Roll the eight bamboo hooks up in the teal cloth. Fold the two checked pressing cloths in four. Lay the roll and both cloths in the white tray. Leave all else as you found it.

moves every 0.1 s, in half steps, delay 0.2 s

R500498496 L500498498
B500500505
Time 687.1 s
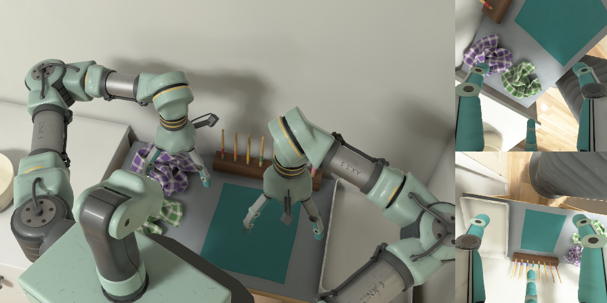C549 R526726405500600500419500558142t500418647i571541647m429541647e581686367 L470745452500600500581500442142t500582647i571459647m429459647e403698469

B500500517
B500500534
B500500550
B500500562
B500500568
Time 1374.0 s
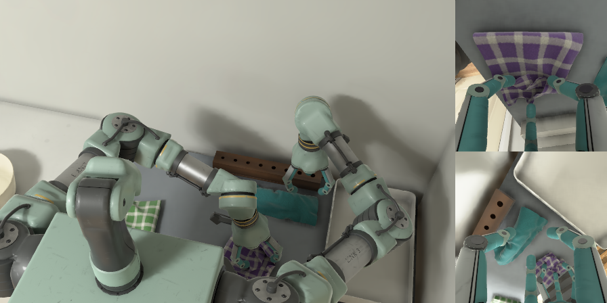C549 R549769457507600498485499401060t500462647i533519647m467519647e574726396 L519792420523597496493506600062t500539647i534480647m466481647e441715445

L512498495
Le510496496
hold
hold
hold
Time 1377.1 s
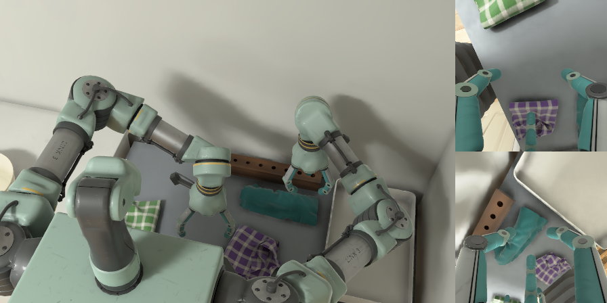C549 R549769457507600498485499401060t500462647i533519647m467519647e574726396 L485781437491600502498498600110t500563647i554469646m446469647e427695451

R470498467502496500500 L500498500
R454498448502494500500 L500500500500500498500t500505500i505497500m495497500
R445500435502492500500 L500502500m496498500
R443500433502492502500 L498502500500500496500t500505500i505497500m495497500
R443500435500492502500 L498502502
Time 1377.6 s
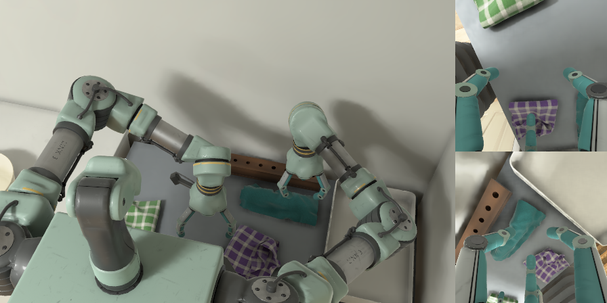C549 R544769451507600500488501401060t500462647i533519647m467519647e576726393 L485782437492600502498498600120t500568647i559466647m441466647e427695452

R447502437500492502500e505510488 L498502502t500506500i505497500m495498500
R447502439500492502500 L500504500500500498500i503498500
R449506440t500499500 L500506500498500498500t500505500i504497500m495497500
R449508440500494500500 L498506500498500496500m497498500
R449514440500492500500t500499500i501501500m499501500 L498506500t500505500i504498500m496497500
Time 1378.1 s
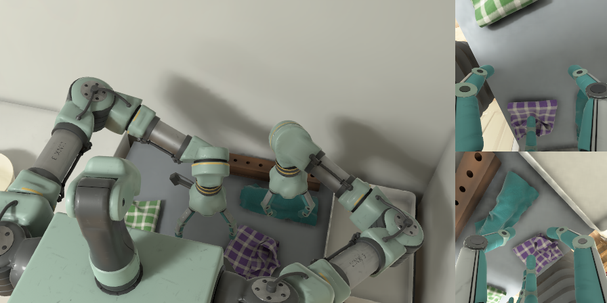C549 R532771437506600501494501400061t500462647i533519647m467519647e578727390 L486783437494600501498499600137t500576647i566462647m434462647e426696452

R449518440502492502500 L498506500
R449524442502492502500t500499500i502501500m498501500 L498508498500500498500i502499500m498499500
R453528444502492502500 L498510498
R456530450500492502500t500498500i502501500e484536495 L498510498
R464530460500492500500e484540493 L496512500
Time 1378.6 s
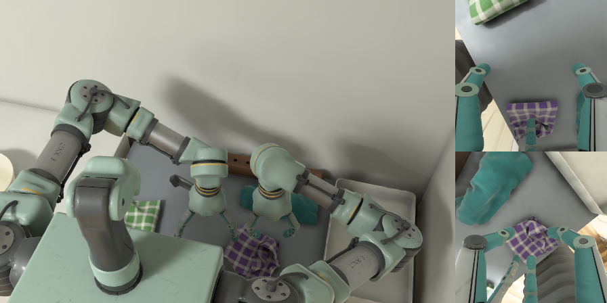C549 R522776426505600503500503400064t500460647i534520647m465520647e578730389 L486785437495600501498499600142t500581647i570460646m430460646e426698452

R471530471500494500500 L496514500
R479530481 L496516500
R485532487 L498518498
R490532492 L498518498
R494528494 L498516498
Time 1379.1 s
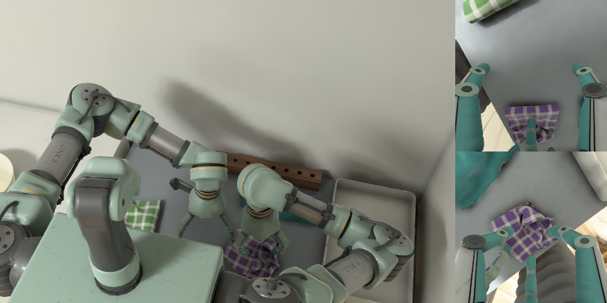C549 R517783421505600503503502400066t500459647i535520647m465520647e575737387 L485789438495600501498499600142t500581647i570460646m430460646e426700452

R496516496
hold
hold
hold
L498498498
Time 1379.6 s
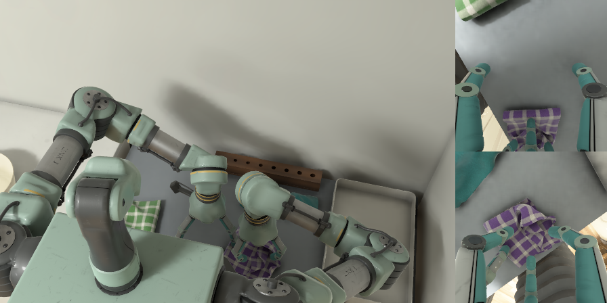C549 R517786420505600503503503400066t500459647i535520647m465520647e574740386 L485790438495600501498499600142t500581647i570460646m430460646e426702452

L498502498
L498508498
L498512498
L498512498
L498508498
L498506498
L498504498
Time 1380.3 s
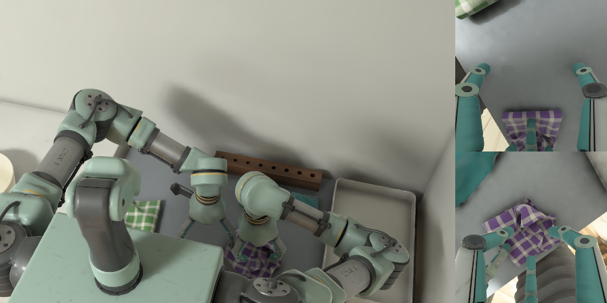C549 R517786420505600503503502400066t500459647i535520647m465520647e574740386 L486793438495600501498499600142t500581647i570460646m430460646e426704451

L498504498
hold
L498502500
L498502500
L498502498
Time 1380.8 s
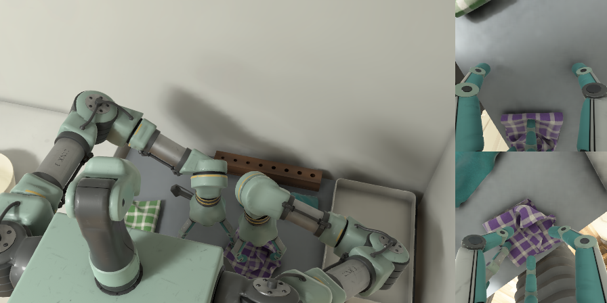C549 R517786420505600503503503400066t500459647i535520647m465520647e574740386 L486794438495600501498499600142t500581647i570460646m430459646e426705451

L496504498
hold
hold
Lm502501501
L498500498
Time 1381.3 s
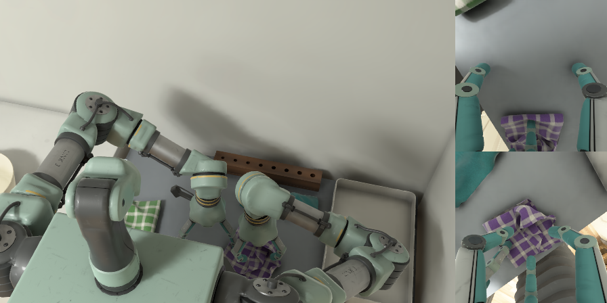C549 R517786420505600503503503400066t500459647i535520647m465520647e574740386 L486795438496600501498499600142t500581647i570460646m429459646e426705451

hold
Lm503501502
hold
R498504498 Lm504502502
R496514500
R496526500500500498500
R496532500
R496528500500500496500 Lm504501501
R496522498
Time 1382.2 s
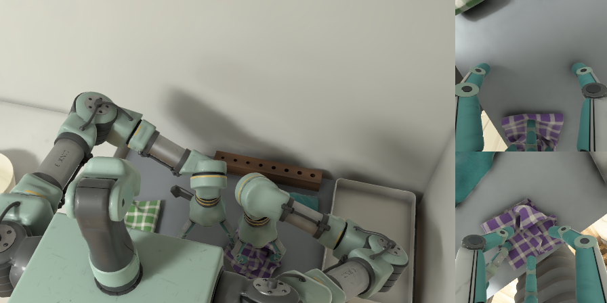C549 R517789420505600503503502400066t500459647i535520647m465520647e573743385 L486795438496600501498499600142t500581647i570460646m429460647e426705451

R498514498
R498512498
R500508498t500499500m498501500 Lm504502501
R506502496500498498500
R510498494t500498500i502501500
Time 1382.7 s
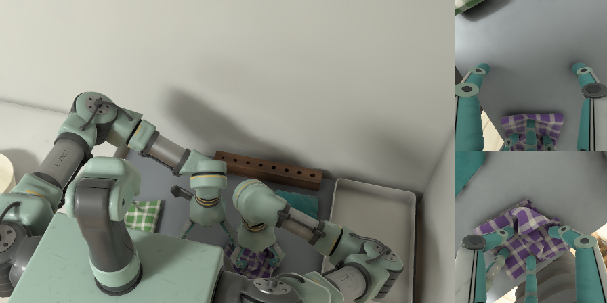C549 R517793420507600502503502400066t500459647i535520647m465520647e572746383 L486795438496600501498499600142t500581647i570460646m430460646e426705451

R514496493498498496500
R514496493498500496500t500498500i503502500m498501500
R514496493498500494500i501501500 Lm503501502
R514496493t500498500i501501500m498501500e504498496 Lm502501502
R514496493498500496500t500499500e504500494
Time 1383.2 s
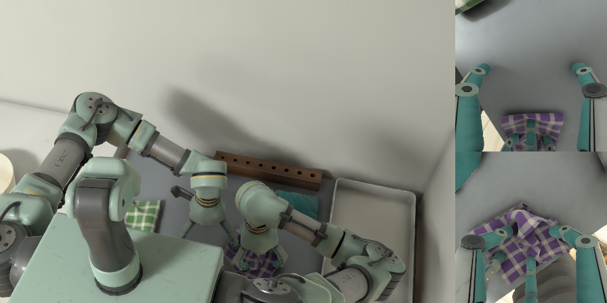C549 R519794419508600502504501400071t500457647i538522647m463521647e573745382 L486795438496600501498499600142t500581647i570460646m431460646e426705451

R514496493498500496500t500498500i502501500m499501500
R516496493498500494500t500499500
R514496493t500498500i502501500m498501500
R514496493498498496500 Lm502501500
R514496493498498496500t500498500i502501500m498501500
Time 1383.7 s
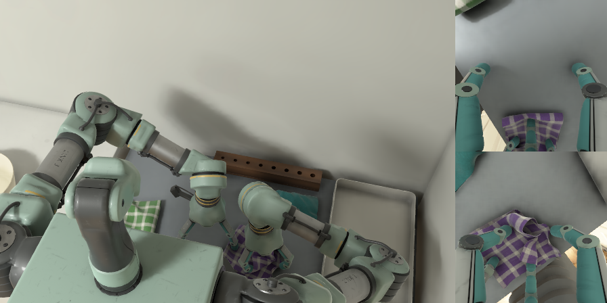C549 R523793418512599501504500400075t500455647i539523647m461522647e575744381 L486795438496600500498499600142t500581647i570460646m431460647e426705451

R514496493498498496500
R514496493498500494500t500498500m499501500
R514496493t500499500m499501500
R512496495498500496500
hold
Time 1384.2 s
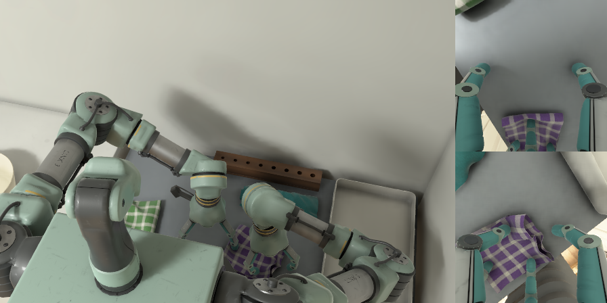C549 R527793417515599499504499400079t500452647i541524647m459523647e577742380 L486795438496600501498499600142t500581647i570460646m431460646e426706451

R502496498
Lm501501501
R498496498
hold
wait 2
R502498496
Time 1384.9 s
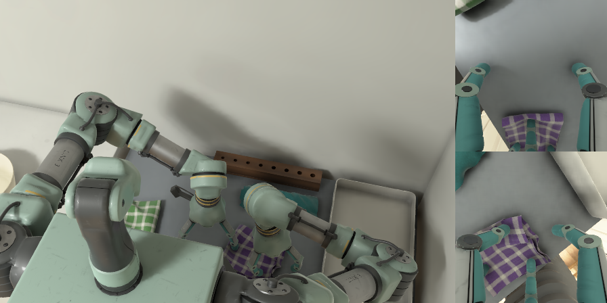C549 R528793416516599499504498400079t500452647i541524647m459524647e577742380 L486795438496600501498499600142t500581647i570460646m430460647e426705451

R506498494496498500500t500499500i502501500m499501500
R510500490
R512500491494498500500t500498500
R512500491494500500500t500499500
R512498491494500500500
R512498491494500500500
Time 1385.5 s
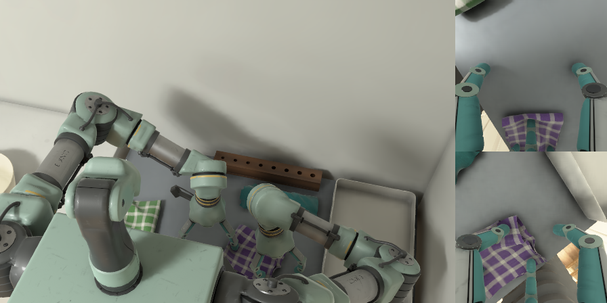C549 R530793415516599496506495400082t500451647i542525647m458524647e579741379 L486795438496600501498499600142t500581647i570460646m430460647e426705451

R512498493494498500500
R508498494
Rm499500500
hold
R498498498
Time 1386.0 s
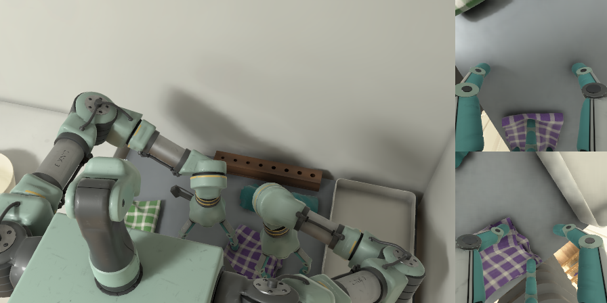C549 R533793414516598493506492401082t500451647i542525647m458524647e580740377 L486795438496600501498499600142t500581647i570460646m430460647e426705451

hold
hold
hold
R498500498 L496494500
L496488500
R498502498 L494482500
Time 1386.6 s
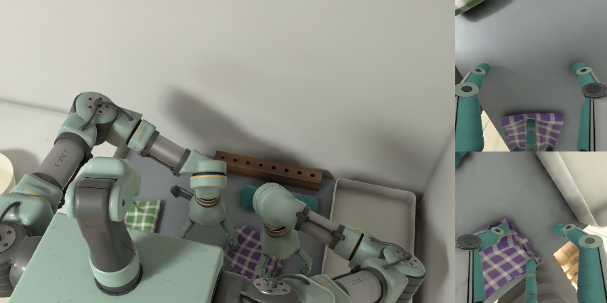C549 R533794413516598493506492401083t500451647i542525647m457524647e580740377 L485794438496600501498499600142t500581647i570460646m430460647e426705451

R498502498 L494478500
Rm500501500 L492474502m499500500
L488470503
R498500498500500498500 L486466503
Rm499501500 L486464503
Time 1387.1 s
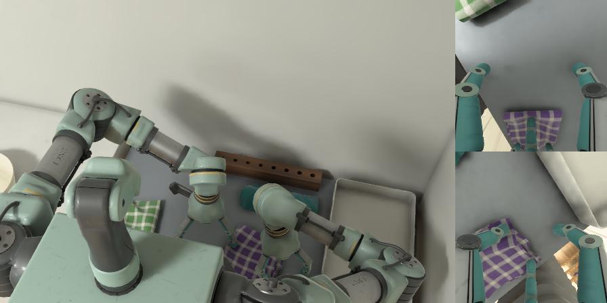C549 R533794413516598493506492401082t500451647i542525647m458524646e580741377 L484791438495600501498499600142t500581647i570460646m430460647e425702452

L490472502
hold
R498500498
hold
hold
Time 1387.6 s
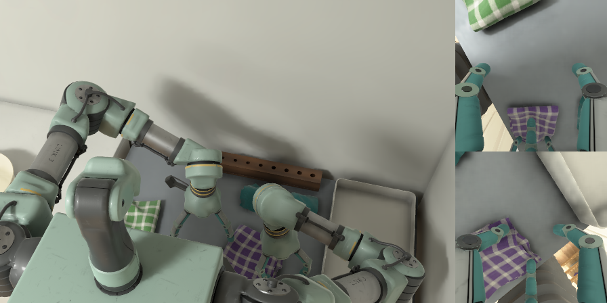C549 R533794414516598492506491401083t500451647i542525647m458525646e580741377 L483786439495600501498499600142t500581647i570460646m430460647e423699452

R496500500498500500500m499501501
R496500500496500500500t500498500i501501500m498501501
R494500500
R490500502t500497500i502501500m496502501
R488500501
R486500503t500497500m496502500
R486502503t500497500m496501500
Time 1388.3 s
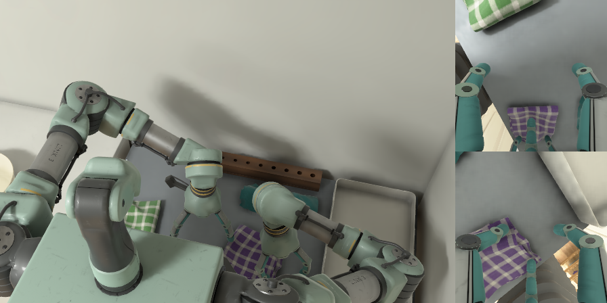C549 R532794414516598491506490401085t500450647i544525647m457526647e579740379 L483786439495600501498499600142t500581647i570460646m430460647e423699452

R486502503t500497500i501501500m495501500
R488502503m496500500
R488500503t500497500i502501500m496500500
R488500503t500497500
R488500503t500497500m496499499
